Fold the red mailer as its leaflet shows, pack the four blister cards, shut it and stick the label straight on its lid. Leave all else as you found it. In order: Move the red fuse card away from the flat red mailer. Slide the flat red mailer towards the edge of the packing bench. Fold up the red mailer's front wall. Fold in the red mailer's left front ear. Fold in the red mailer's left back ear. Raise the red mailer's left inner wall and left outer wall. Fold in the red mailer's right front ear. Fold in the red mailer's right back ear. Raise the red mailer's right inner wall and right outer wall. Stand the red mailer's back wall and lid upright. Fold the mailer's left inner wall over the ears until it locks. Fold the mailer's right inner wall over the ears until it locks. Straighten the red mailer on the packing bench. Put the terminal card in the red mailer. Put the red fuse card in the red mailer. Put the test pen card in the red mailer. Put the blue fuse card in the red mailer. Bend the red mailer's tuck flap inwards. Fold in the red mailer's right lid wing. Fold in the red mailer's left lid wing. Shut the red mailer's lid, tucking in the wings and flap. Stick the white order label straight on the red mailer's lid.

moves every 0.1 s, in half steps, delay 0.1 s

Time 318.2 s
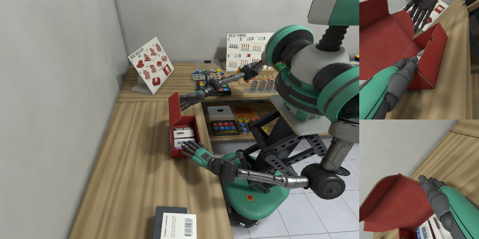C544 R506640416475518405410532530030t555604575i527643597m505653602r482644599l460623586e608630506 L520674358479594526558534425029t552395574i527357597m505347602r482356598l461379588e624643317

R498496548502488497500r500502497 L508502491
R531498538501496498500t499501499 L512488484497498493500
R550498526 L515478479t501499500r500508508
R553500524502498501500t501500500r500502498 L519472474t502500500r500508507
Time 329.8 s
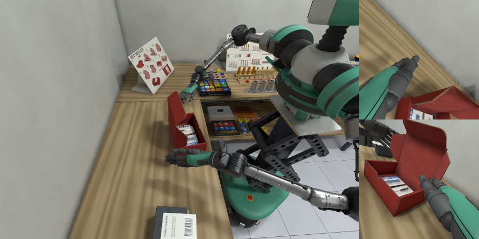C544 R513660447502588452428468439029t556604574i527643597m504652603r483645597l460623586e591584521 L504636356468522592586466538029t555396574i527357597m505347602r483354597l460377585e618613286

R488480504480520478500 L485498502
R488482500479518477500 L485498502499498502500
R488480497479518477500 L485500502497496501500
R486480496482520477500 L484500499
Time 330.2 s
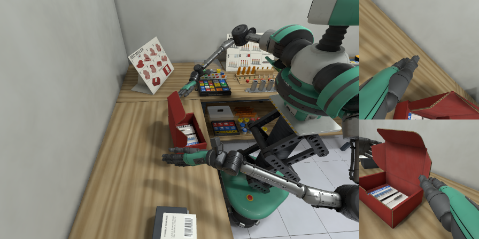C544 R510655447508578438415473455030t556604574i527643597m504653602r483645597l460623586e591584521 L501636357466523591586467540029t555396574i527357597m505347602r483354597l460377585e616615288

R485480493482520477500 L485498502
R485482490480520478500 L485498502500498500500
R484482488480520478500 L483498501498496499500
R482482487480520478500 L486498500
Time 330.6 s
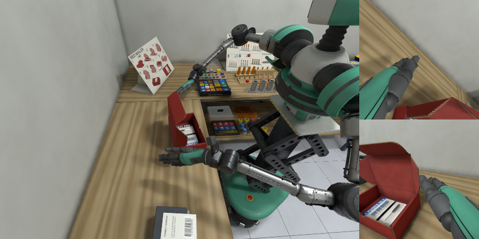C544 R507650444510566426405483473030t556604574i527643597m504653602r483645597l460623586e590584521 L497636357465523591585467541029t555396574i527357597m505347602r483354597l460377585e613617290

R483480485480520478500 L486498500497498501500
R483480485480520478500 L485498502
R485482486480518478500 L485498502500498500500
R486484489484516481500 L487498502
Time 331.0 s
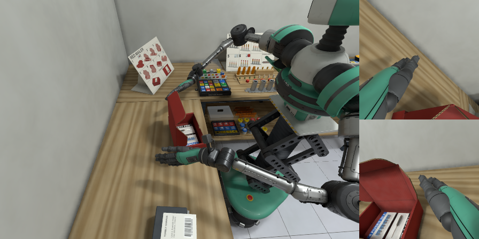C544 R503646441508553415401497488030t556604574i527643597m504653602r483645597l460623586e588584520 L494635357464524590584467543029t555396574i527357597m505347602r483354597l460377585e610618292

R488488493488512485500 L490498501500498500500
R493490493490510489500 L493498500
R494494494493508493500 L496498500497498501500
R498496496 L497500501
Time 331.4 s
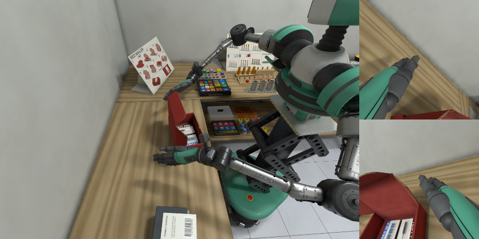C544 R501643439505545411400505497030t556604574i527643597m504653602r483645597l460623586e588584519 L492635357463525589584468544029t555396574i527357597m505347602r483354597l460377585e609619293

L500500500500500500500
L500500500
hold
hold
hold
